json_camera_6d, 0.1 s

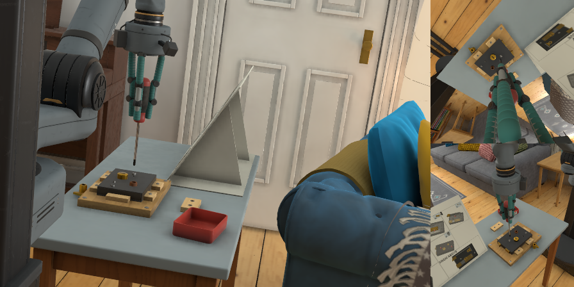R -171 -70 1598, -13 96 24, 11 -22 97, 28. Camera 529, 12 -96 -24
{"arm": {"position": [-0.171, -0.070, 1.598], "rotation": [-0.986, -0.147, 0.079, 0.111, -0.223, 0.969], "gripper": 0.028}}

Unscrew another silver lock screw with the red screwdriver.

{"arm": {"position": [-0.175, -0.068, 1.589], "rotation": [-0.855, -0.227, 0.466, 0.503, -0.143, 0.853], "gripper": 0.000}}
